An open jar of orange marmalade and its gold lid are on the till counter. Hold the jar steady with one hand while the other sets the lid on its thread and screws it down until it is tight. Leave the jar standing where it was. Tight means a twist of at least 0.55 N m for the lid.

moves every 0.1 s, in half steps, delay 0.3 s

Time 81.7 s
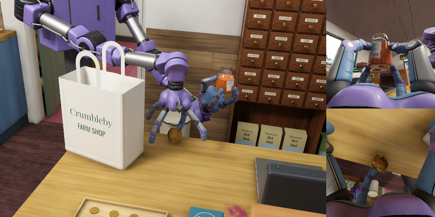C526 R519670545503600498422504563195t500363659i639500661m500638662r470501680 L573637591523419446412460524071t500544679i546500678m500453678r457500678

R492498489 Lt502469485
R492498489500498500500 Lt502469485
R489500490500496500500 Lt502468485
R490498488 Lt502468485
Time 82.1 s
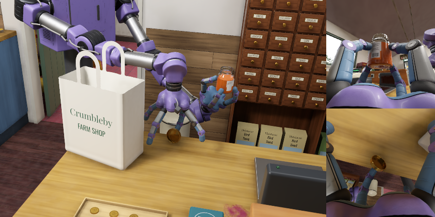C526 R517669542503600499421503561195t500363659i639500661m500638662r470501680 L573637591523419446412460524071t500544679i545500678m500453678r457500678

R490500488499498502500 Lt502468485
R491498487 Lt502468485
R492498489 Lt502468485
R492500489500498500500 Lt502468485
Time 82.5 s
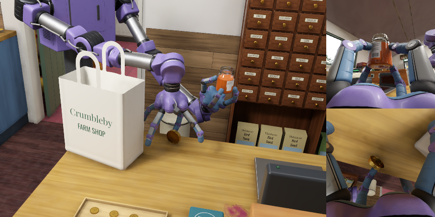C526 R515669539502600499420502560195t500363659i639500661m500638662r470501680 L573637591523419446412460524071t500544679i545499678m500453678r457500678

R493500492 Lt502468485
Lt502468485
R498500499 Lt502468485r532499486
R500500500 Lt502468485
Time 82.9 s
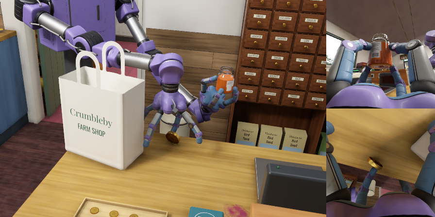C526 R514669537502600499419502559195t500363659i639500661m500638662r470501680 L573637591523419446412460524071t500544679i545499678m500453678r457500678

Lt502468485
Lt502468485
Rt500502501i499500501m500498501r495500501 Lt502468485
Rt500508508i491500507m500491507r475500506 Lt502468485
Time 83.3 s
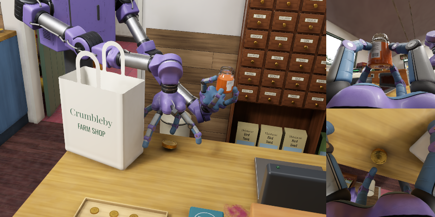C526 R513669537502600499419502559195t500363659i639500661m500638662r470501680 L573637591523419446412460524071t500544679i545499678m500453678r457500678

Rt500518514i480500513m500481512r446499505 Lt502468485
Rt500523517i474500516m500476515r432499499 Lt502468485
Rt500519512i478500512m500480511r444499493 Lt502468485m500540483
Lt502468485
